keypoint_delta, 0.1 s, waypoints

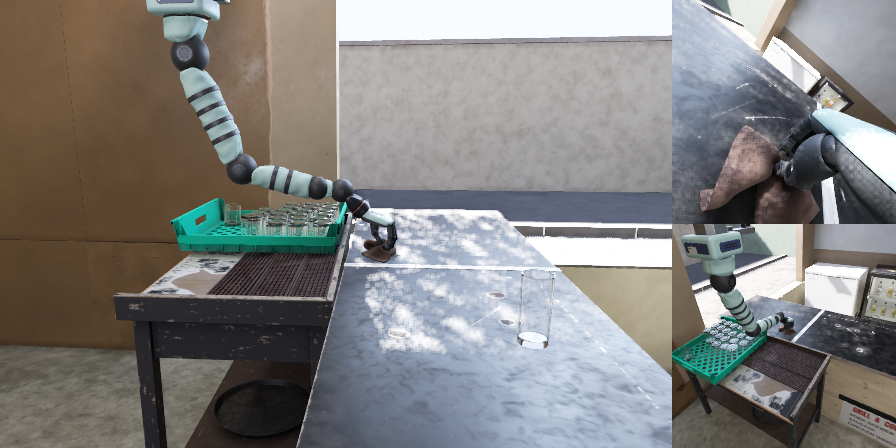R 161 449 1641, 15 99 -1, 99 -15 -5, 0, tips 15 41 123, 21 56 124, 5 54 126, -11 50 122, -29 51 109. Base. Camera 479, 0 22 98, 100 0 0

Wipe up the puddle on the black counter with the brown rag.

R499504500496500501505498500t507540475i498481491m500484492r500501499l500500500 B500500500
